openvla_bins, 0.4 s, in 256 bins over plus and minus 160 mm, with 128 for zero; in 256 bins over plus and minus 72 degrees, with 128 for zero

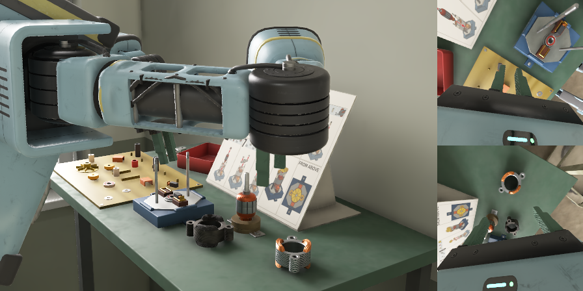R 94 44 1074, 0 96 28, -37 26 -89, 94. L -119 28 1416, 23 97 9, -60 22 -77, 22. Base. Camera 500, 0 -96 -28

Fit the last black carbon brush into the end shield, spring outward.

128 128 128 128 128 128 219 133 142 147 125 126 123 50 128 128 128
